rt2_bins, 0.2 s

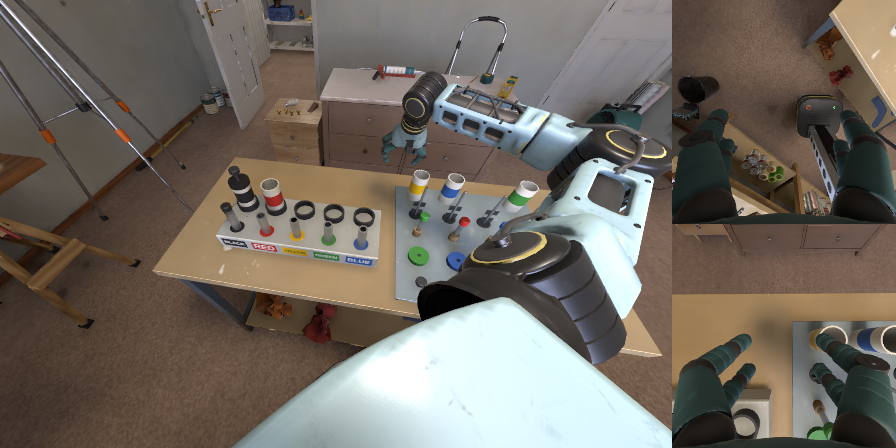R 470 -538 188, 29 -29 -91, -70 -71 0, 66, tips 19 -41 131, 19 41 131, -19 41 131, -19 -41 131. L 442 360 324, 0 0 -100, 0 -100 0, 112, tips 19 66 131, 19 -66 131, -19 -66 131, -19 66 131. Base. Head -35 52. Camera 114 -45 591, 50 -36 -79, -58 -81 0

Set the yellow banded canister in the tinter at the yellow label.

0 109 101 113 127 127 129 104 128 128 128 128 128 128 128 128 128 128 128 128 128 128 128 128 128 128 0 128 128 128 128 128 128 128 128 128 128 128 128 128 128 128 128 128
